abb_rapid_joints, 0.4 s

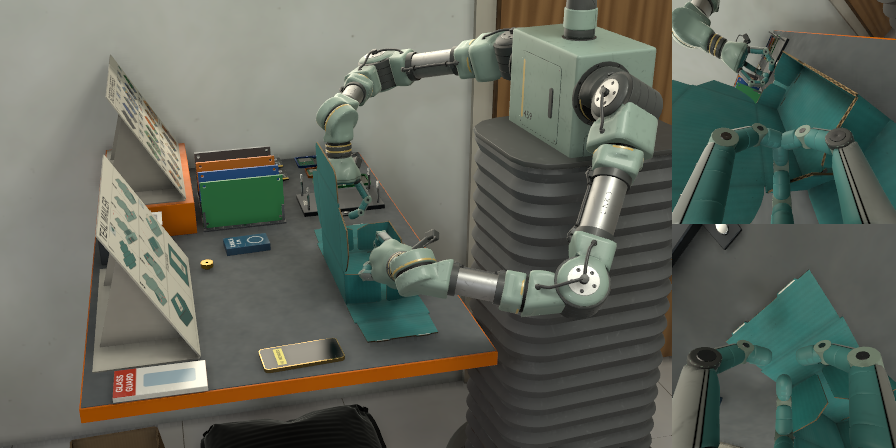R joints 72 51 -86 107 -127 91 102, 465 -232 44, 2 14 -99, -30 95 13, 30, tips 0 -23 133, 20 11 133, -20 12 133. L joints 32 35 -36 89 -92 79 145, 478 69 85, -2 -95 -32, -86 18 -48, 0, tips 0 3 132, 6 -5 133, -4 -6 133. Torso joints 419. Base. Camera 994 1624 887, -24 -88 -40, -96 28 -3
T_ROB_R: MoveAbsJ [72.1,50.7,-86.4,107.3,-127.3,90.6,102.4], vmax, fine, tool0;
T_ROB_R: g_MoveTo 30.2;
T_ROB_R: Set_thumb [0.0,-22.9,132.7];
T_ROB_R: Set_index [20.2,11.2,132.7];
T_ROB_R: Set_middle [-20.1,11.6,132.9];
T_ROB_L: MoveAbsJ [32.4,34.6,-36.3,89.3,-91.6,79.3,144.8], vmax, fine, tool0;
T_ROB_L: g_MoveTo 0.0;
T_ROB_L: Set_thumb [0.0,3.3,132.1];
T_ROB_L: Set_index [6.2,-5.3,132.8];
T_ROB_L: Set_middle [-4.2,-6.1,132.5];
Set_torso [419.4];
Set_base [0.0,0.0,0.0];

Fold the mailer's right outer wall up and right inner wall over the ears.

T_ROB_R: MoveAbsJ [66.7,54.7,-82.6,103.3,-125.0,88.2,112.4], vmax, fine, tool0;
T_ROB_R: g_MoveTo 30.0;
T_ROB_R: Set_thumb [0.0,-22.8,132.7];
T_ROB_R: Set_index [20.3,11.2,132.6];
T_ROB_R: Set_middle [-20.2,11.8,132.9];
T_ROB_L: MoveAbsJ [31.3,34.1,-36.2,88.3,-91.1,79.2,143.3], vmax, fine, tool0;
T_ROB_L: g_MoveTo 10.0;
T_ROB_L: Set_thumb [0.0,-8.6,120.4];
T_ROB_L: Set_index [-14.2,7.6,113.7];
T_ROB_L: Set_middle [13.1,7.0,114.0];
Set_base [0.0,0.1,0.0];
